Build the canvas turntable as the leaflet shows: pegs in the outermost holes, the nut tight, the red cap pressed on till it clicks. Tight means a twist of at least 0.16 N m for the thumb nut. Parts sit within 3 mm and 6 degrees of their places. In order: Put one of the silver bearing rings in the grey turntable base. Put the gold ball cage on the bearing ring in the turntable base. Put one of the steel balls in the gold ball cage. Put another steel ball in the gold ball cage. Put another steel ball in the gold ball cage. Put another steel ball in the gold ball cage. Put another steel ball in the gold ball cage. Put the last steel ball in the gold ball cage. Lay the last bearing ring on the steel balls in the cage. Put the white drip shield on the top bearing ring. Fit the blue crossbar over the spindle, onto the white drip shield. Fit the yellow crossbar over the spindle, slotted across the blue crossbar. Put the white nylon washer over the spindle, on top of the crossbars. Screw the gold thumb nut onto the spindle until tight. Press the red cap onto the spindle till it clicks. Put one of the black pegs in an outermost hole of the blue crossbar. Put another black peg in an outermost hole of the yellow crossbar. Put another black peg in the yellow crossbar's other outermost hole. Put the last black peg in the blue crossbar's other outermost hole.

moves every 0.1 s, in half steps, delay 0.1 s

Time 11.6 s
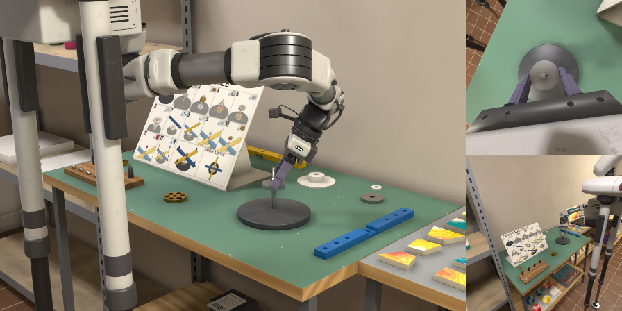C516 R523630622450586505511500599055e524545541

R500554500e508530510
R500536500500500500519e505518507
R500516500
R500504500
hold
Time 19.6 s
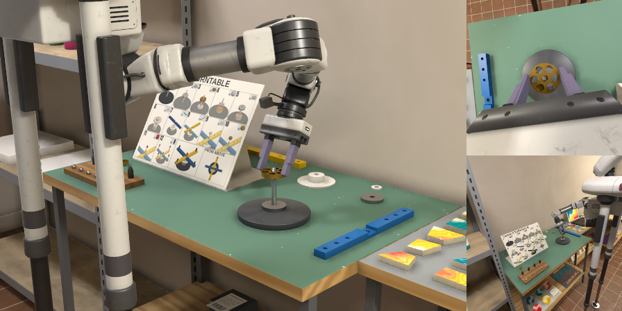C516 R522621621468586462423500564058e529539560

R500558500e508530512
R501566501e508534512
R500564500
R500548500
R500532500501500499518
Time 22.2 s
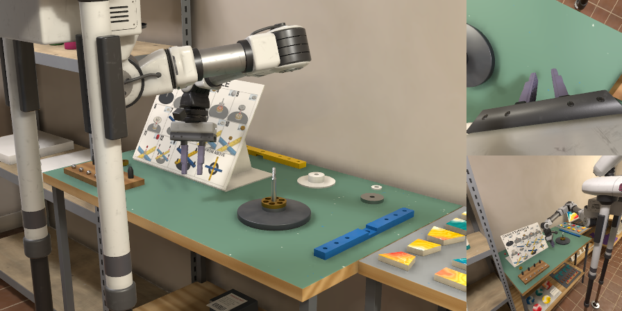C516 R467630655498595470400500509028e527546610

R372504552520446502500e447514616
R372504552521442503500e438514614
R373504555522436506500e431514607
R375504555523434507500e431514594
R387506551522436512500e433516577
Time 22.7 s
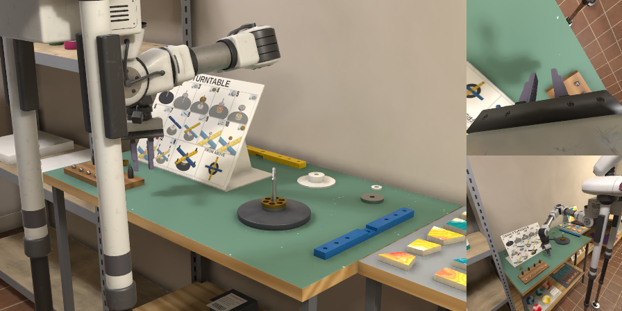C516 R435631668505599489409500458028e510549638

R402504543519442512500
R431504532515458511500
R457500521510474507500
R482500511504488504500
hold
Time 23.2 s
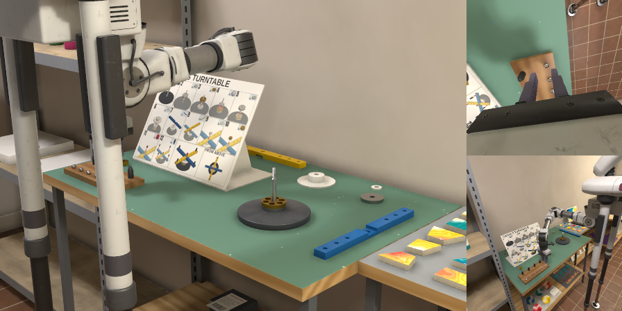C516 R419632675500600500428500431028e501552647

hold
hold
R500500500
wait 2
R497528497
R493554496
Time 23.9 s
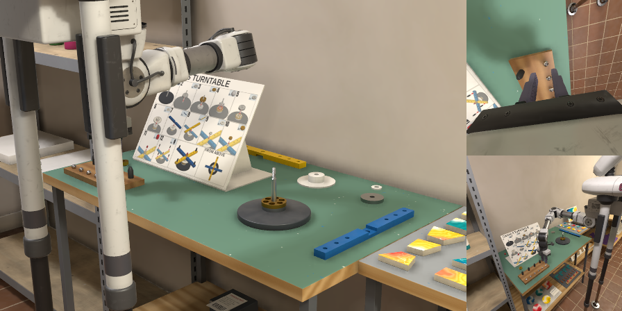C516 R419632675500600500428500431028e501553647

R493560496e488530513
R496544499
R500522500
hold
hold
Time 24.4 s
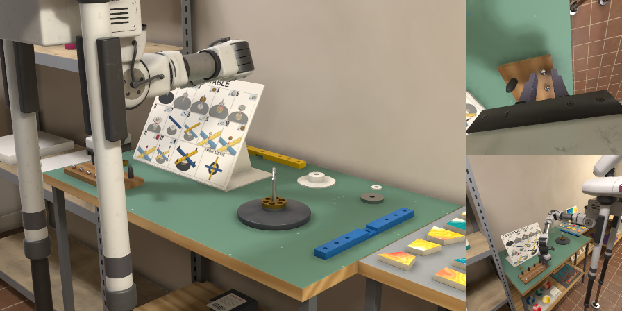C516 R417643675500600500428500431028e500558648

R500500500500500500472
hold
R500502500
hold
hold
hold
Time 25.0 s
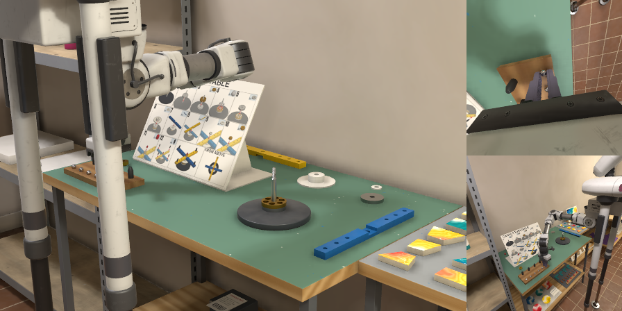C516 R417643675500600500428500431012e500558648

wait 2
R503480500
R510464495
R537466482
R566480468e552474448
R600490455e574470418
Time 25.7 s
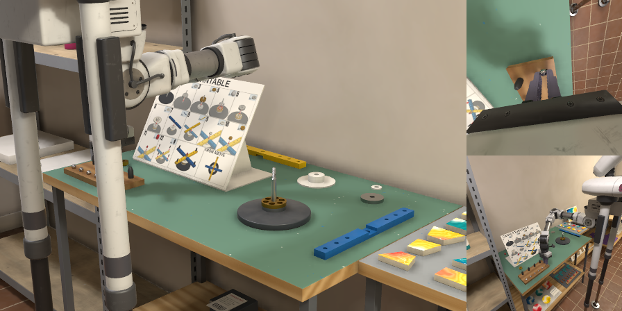C516 R424637672500600500428500431012e506554643

R618490447e586468392
R626490441e584470374
R629486441499500499500e574466364
R627488439e560464358
R629488441e549460350
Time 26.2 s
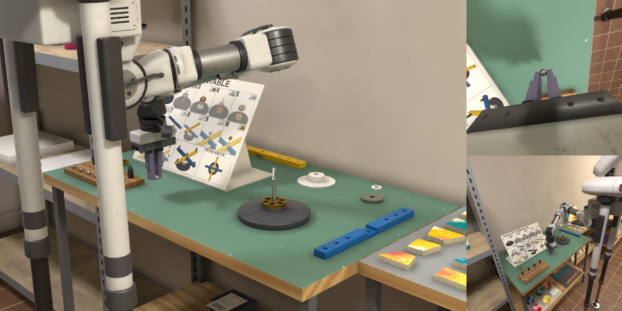C516 R455634658500600500428500431012e526546611

R629490441e533460350
R627488442e520462346
R627488442e505464351
R627488442e493466359
R627488442e483468369
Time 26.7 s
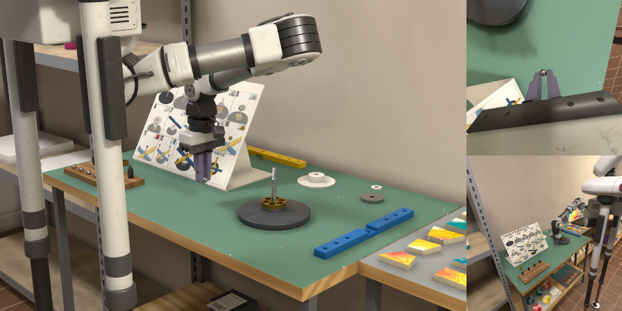C516 R487632643500600500428500431012e531536573

R626488441e475476384
R616490446e473478401
R601490454e475486426
R572494468e483494450
R546496479e489494474
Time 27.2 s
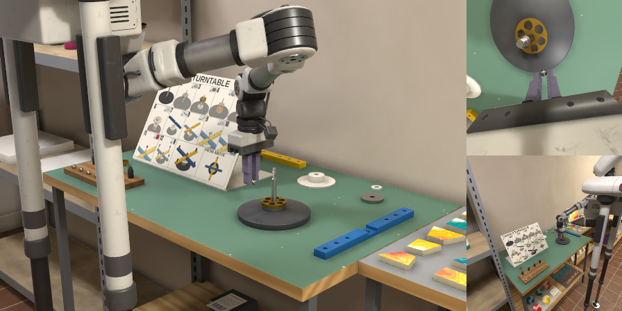C516 R513629631499600500428499431012e525532550

R521498492e495496490
hold
R501500501
hold
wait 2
R508520488501502499500
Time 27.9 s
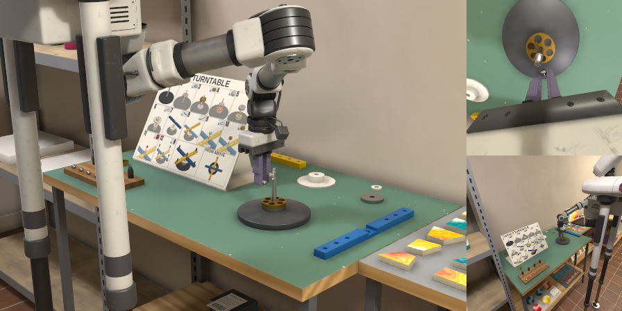C516 R516629630500600500428500431012e525532549

R516538479501504499500
R515544481
R507534493500500500514
R501520499500500500510
R500508500
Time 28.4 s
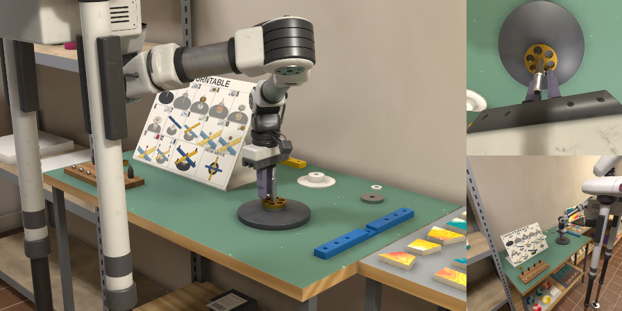C516 R518637627500600500427500432012e525536547

hold
hold
hold
hold
hold
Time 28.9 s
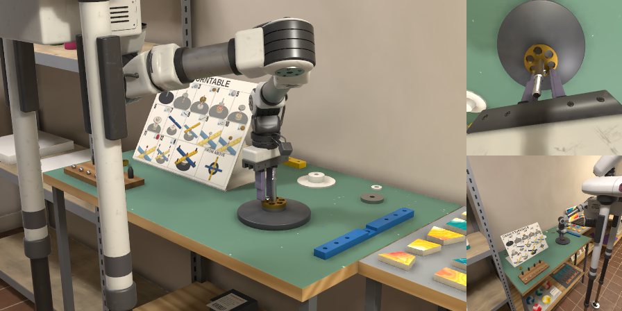C516 R518637627500600500427500432022e525537547

R482490517
R464480535500500500506e510488536
R432480552e517490561
R407486559e522498577
R389492561e523510594
R384496560e522516604
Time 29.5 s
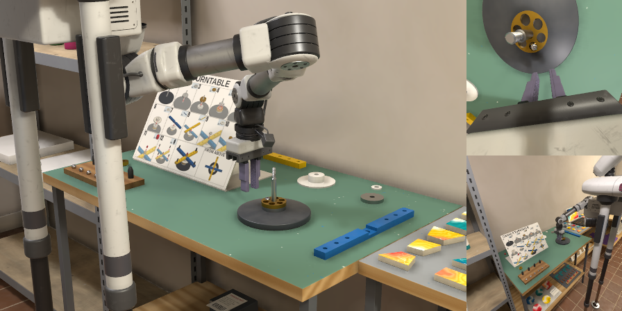C516 R504634637500600500427501432027e529536562

R383498559e517522612
R383498556e509522621
R384500557499498501500e500524632
R383500559e492526635
R383500559e480528638
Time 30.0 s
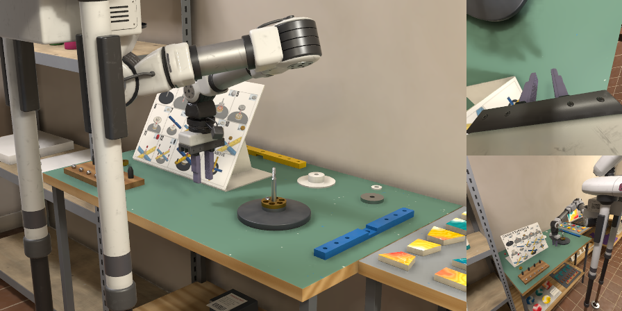C516 R474633651501600500427500431028e531542594

R384498557e466526636
R384498557e459524632
R384500557e445526630
R383498559e436520625
R383500559e427524617
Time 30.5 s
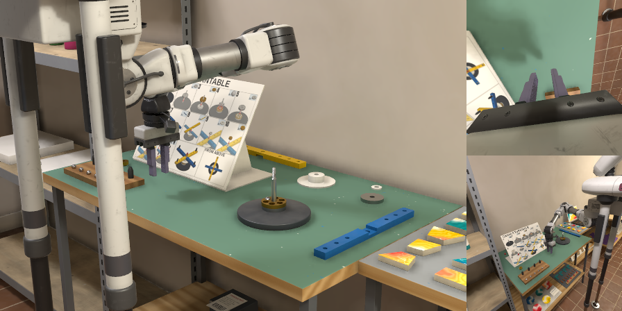C516 R445633666500600500427500431028e518548627

R384498557e418520609
R387498557e415518598
R398498551e419516581
R413500543e431514562
R438500530501498501500e446510543
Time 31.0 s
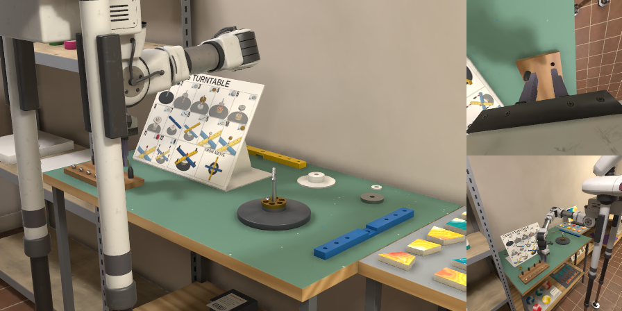C516 R420633678501600499427500431028e501552647

R461498519
R484498509
hold
hold
hold
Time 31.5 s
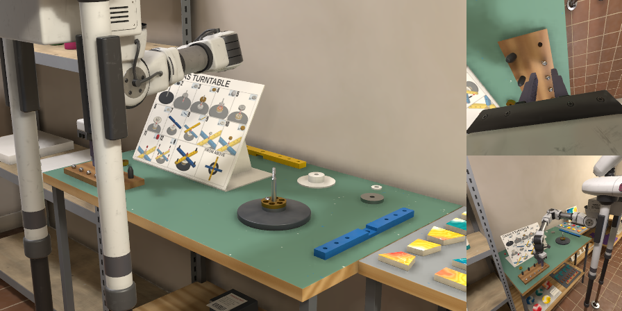C516 R411633683500600500428500431028e493553653

hold
R500526497
R500550494
R498556496
R499542499
R500522500e495506503
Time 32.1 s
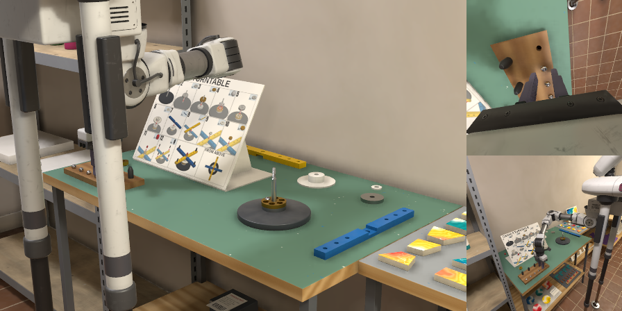C516 R410641682500600500428500431028e492559654

hold
hold
R500500500500500500472
hold
hold
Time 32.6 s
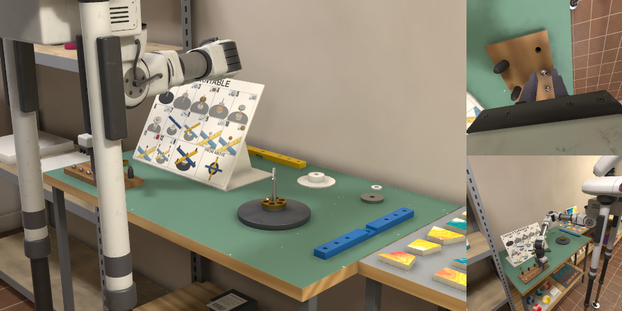C516 R411643682500600500428500431026e492558654

hold
hold
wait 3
R503480500
R508460497500502500500
R532458486500508500500
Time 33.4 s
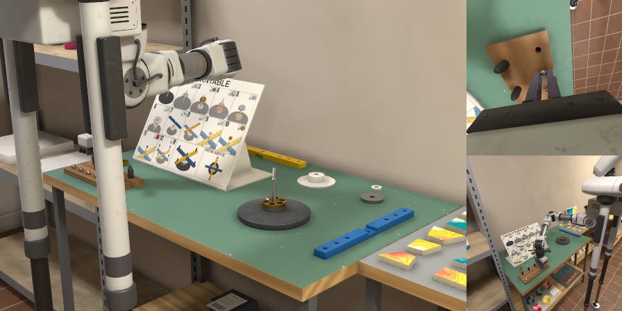C516 R411641682500600500428500431012e493557653

R559474473500516500500
R589486461500526500500e577476435
R607490453500532500500e585476418
R619490448499534499500e590478400
R620490447497534500500e589480386
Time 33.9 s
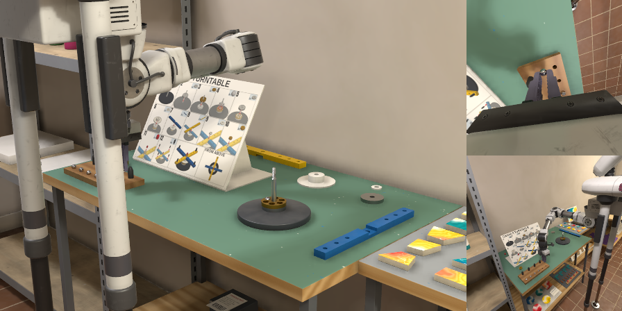C516 R430635674500600501416501446012e512551636

R620490447499534501500e576476380
R620492447500534500500e568474373
R620494447499532499500e557476368
R620492447499532499500e545476366
R620492447499532499500e533476365
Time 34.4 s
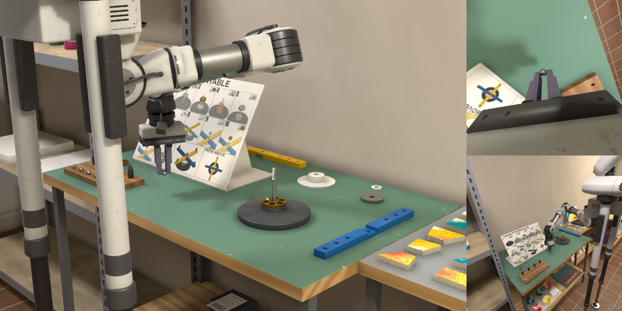C516 R460633661500600500404500472012e529546604

R620492447500532500500e521474363
R620496447500530500500
R620494447500530500500
R620492447499530499500e492480380
R620494447499530499500e484478395
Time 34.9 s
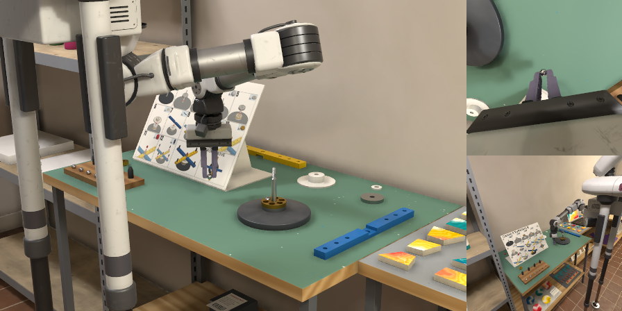C516 R490631647499600500400499499012e531541570

R621494450500530497500e481482405
R618494450501528499500e478490411
R607494453500526500500e479494430
R590496460500522500500e483498450
R564498471499516499500e489494471
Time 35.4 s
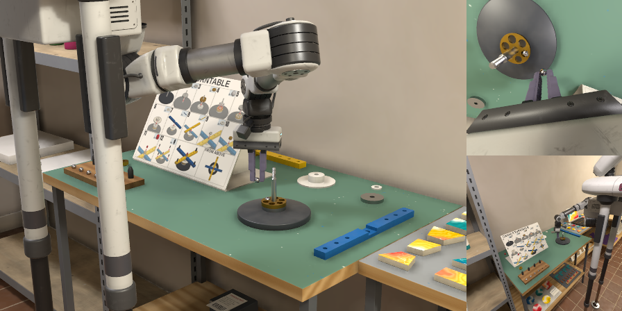C516 R519629635500600500403499523012e527538550

R540498482e493498483
R519500493500504500500e497500492
R507500498500502500500
R500500500
hold
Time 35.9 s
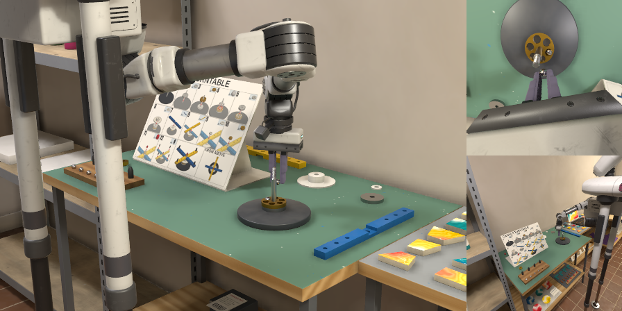C516 R526629632500600500404500529012e526538548

hold
hold
R495518488500498500500
R492536476
R492542476500498500500
R497534489500498500514
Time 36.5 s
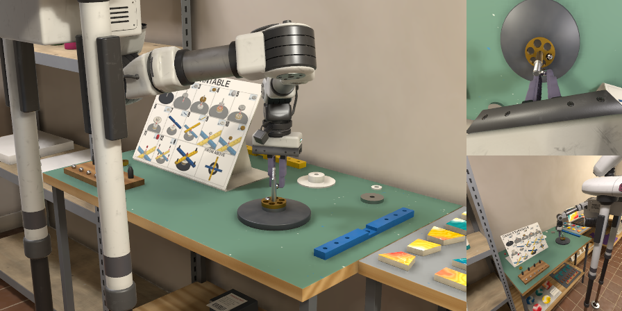C516 R525634629500600500404500528012e525540546

R499520499500500500510
R500508500500500500500
R500500500
hold
hold
hold
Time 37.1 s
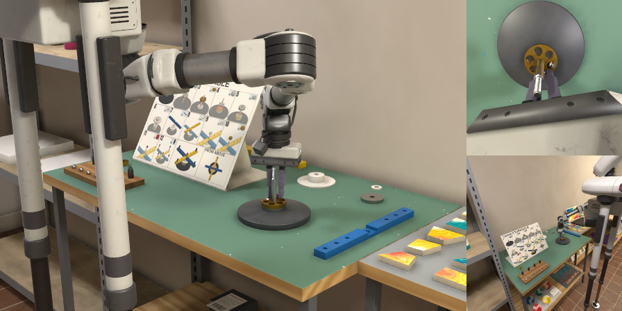C516 R525637628500600500404500527012e526542546

hold
hold
hold
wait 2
R485486516
R466474534500496500506e509482532
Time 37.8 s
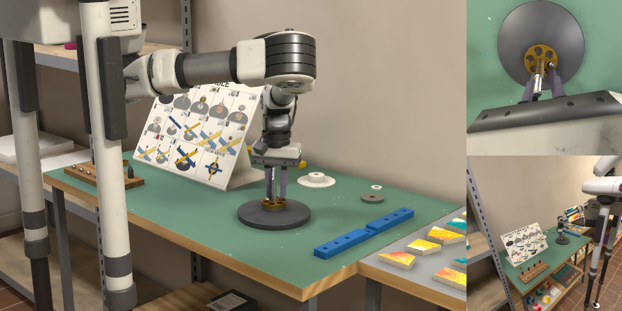C516 R524636629500600500404500528022e526542546

R433470550500486500500
R407478556500476500500
R388486558500468500500e522500577
R383492556500464500500e521502594
R380494556500464500500e518504602
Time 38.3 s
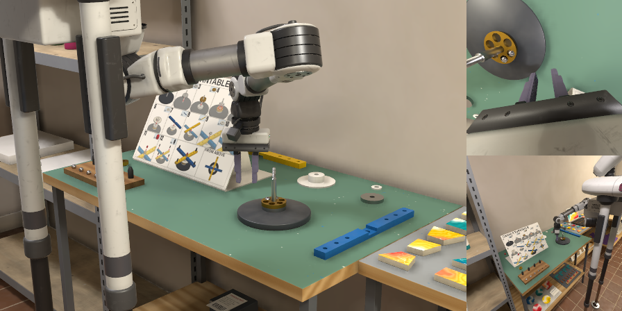C516 R505631641500600500401500510028e529540559

R378496555501464501500e511510610
R380496553501462501500e505512617
R380496553499462501500e498514628
R378496555499464501500e487516637
R380498556500466500500e476518640
